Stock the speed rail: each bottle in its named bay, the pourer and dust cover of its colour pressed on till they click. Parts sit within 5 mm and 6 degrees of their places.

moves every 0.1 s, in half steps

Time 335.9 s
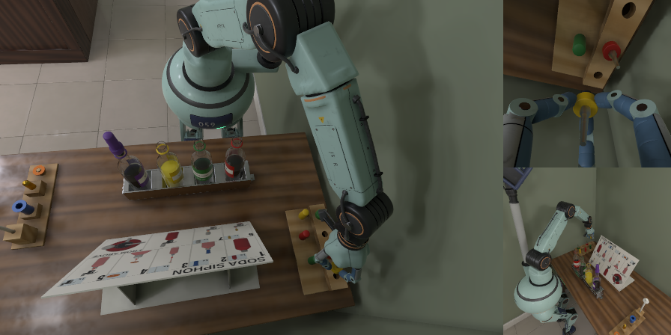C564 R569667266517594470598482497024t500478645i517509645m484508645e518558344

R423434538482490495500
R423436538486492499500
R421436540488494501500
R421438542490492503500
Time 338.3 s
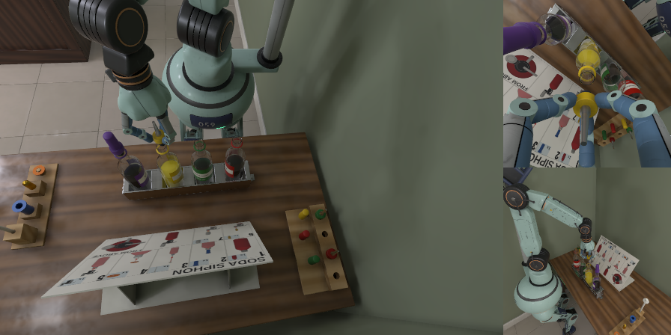C564 R460626330508599492593495536023t500478645i517509645m484509645e487522404

R486502505510496501500
R494502502
R498500500502500500500i481493490m518493490
hold
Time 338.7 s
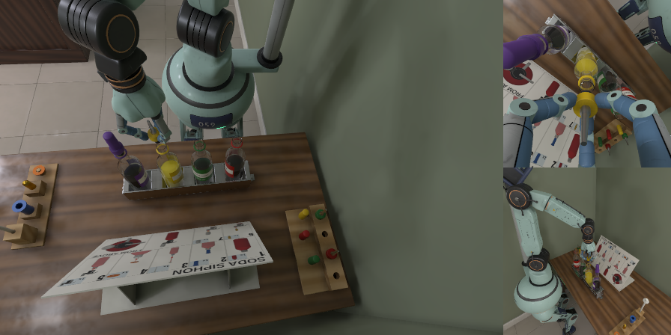C564 R458627331508600497593494537023t500478645i516509645m484509645e486522401

hold
R506508500
R508518499
R506526500
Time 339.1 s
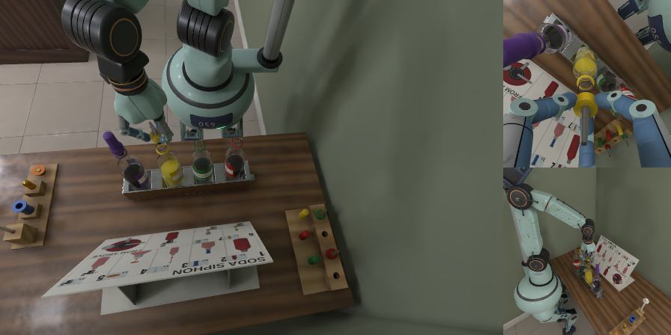C564 R459629331508600497593494537023t500478645i516509645m484509645e485522401

R502530500
R500528500
R500520500
R502516500i482493491m517494492
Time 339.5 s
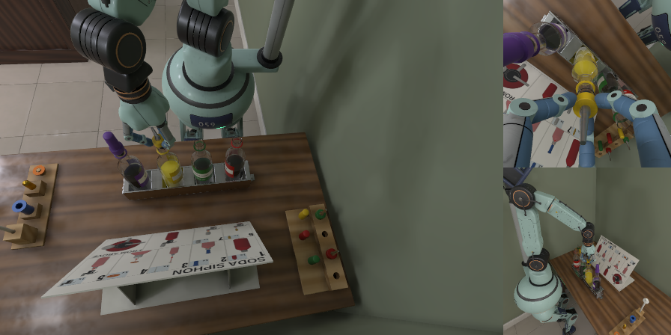C564 R459633330508600497593494537023t500478645i516509645m484509645e484522398

hold
R500500500
hold
Rt500513494i478490487m522490488
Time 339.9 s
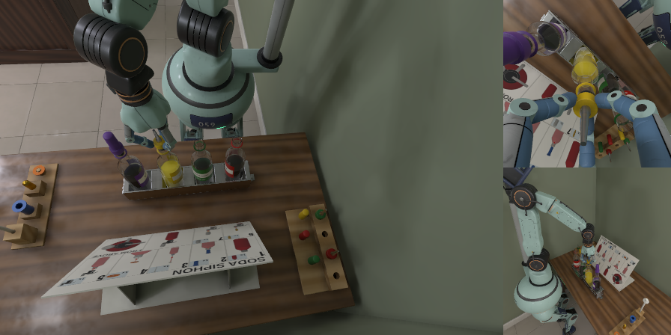C564 R459635330508600497593494537023t500478645i516509645m484509645e484523397

R500506500t500523487i467484475m533484476
R500514500t500527484i464481470m536482471
R500520500i463481470
R500522500t500526485i463481469m535481471
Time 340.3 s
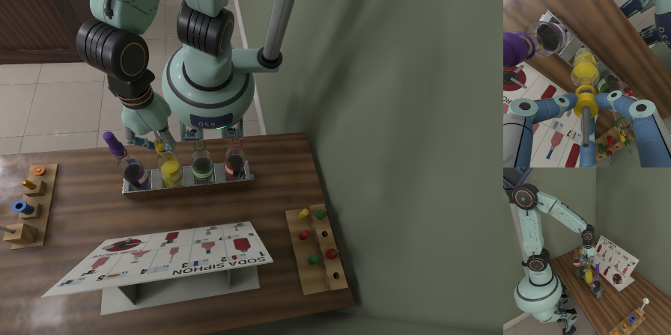C564 R459637330508600497593494537022t500479644i516509645m485510645e483523396

R502524500t500525486
R502532500i465480471m534479471
R502538500
R502542500
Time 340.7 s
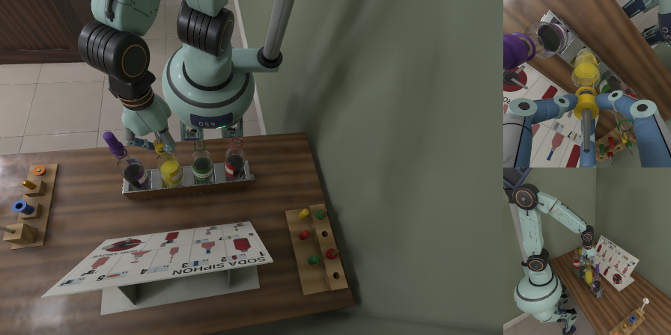C564 R459638330507600496593495537022t500480642i516510644m486510644e483523395

R504542500
hold
R506534500i466480474
R504526500
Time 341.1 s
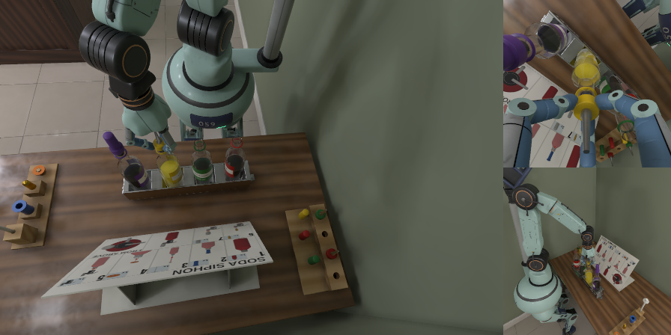C564 R459638330507600496593495537022t500480642i516509643m486510643e483523395

R504516500
R504504500
R504498500
R502494500
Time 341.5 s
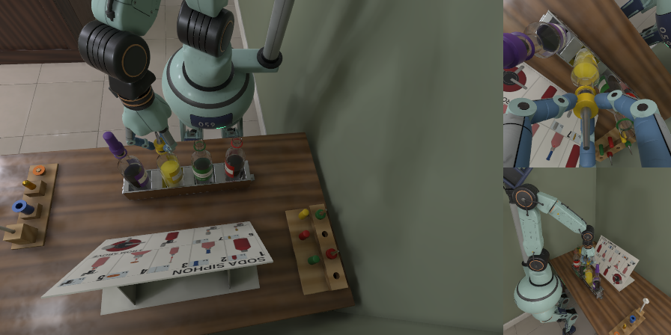C564 R459638330507600497593494537022t500479643i516509644m486509644e483523396

hold
Ri464481471
hold
hold
